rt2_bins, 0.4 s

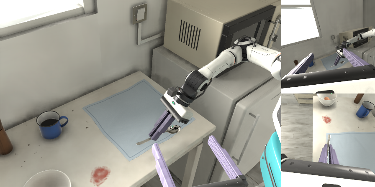R 468 -225 823, 50 31 -81, 53 -85 0, 8. L 396 55 1111, 35 -94 -7, -94 -34 -7, 128. Camera 471 470 1606, 6 -76 -64, -99 -10 3

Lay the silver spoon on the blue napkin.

0 140 90 132 128 127 75 255 128 128 128 128 128 128 0
